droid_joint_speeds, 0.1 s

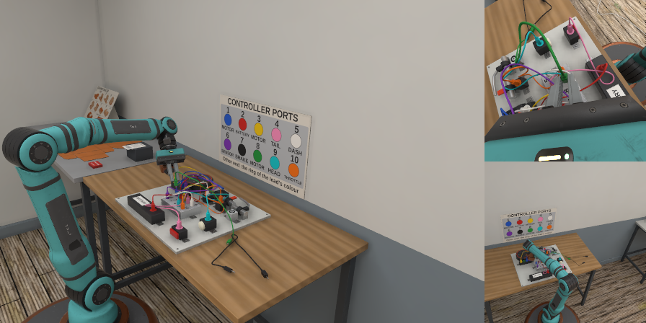R joints -6 -17 117 -35 102 -59, 413 -87 155, -28 -60 -75, -90 43 0, 12. Base. Camera -463 -1189 725, 72 61 -33, 66 -75 3

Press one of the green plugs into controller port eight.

[-0.06, 0.06, 0.16, -0.03, -0.09, 0.16, 1.00, 0.000, 0.000, 0.00]
